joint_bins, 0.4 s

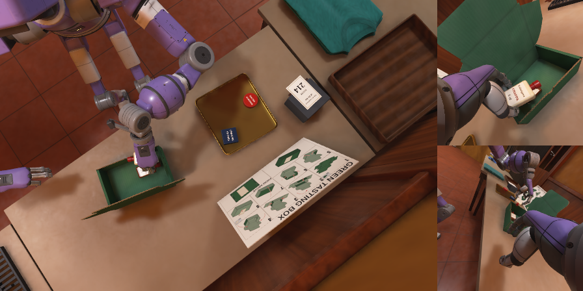R joints 75 75 -43 96 122 -71 -69, 461 -301 137, 3 17 -98, 20 96 17, 58, tips 15 11 124, 24 83 126, 6 83 125, -10 40 66. L joints 91 32 -56 110 44 -90 45, 542 67 129, -9 3 -100, -96 26 9, 41, tips 15 -19 124, 23 -75 125, 6 -76 125, -10 -42 56. Torso joints 334. Base. Camera 747 243 1179, -14 6 -99, 38 92 0

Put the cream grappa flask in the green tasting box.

129 128 128 128 128 128 129 154 128 128 128 128 128 128 128 128 128 128 128 128 142 65 107 78 91 106 182 70 128 128 128 128 128 128 128 128 128 128 128 128 127 128 128 128
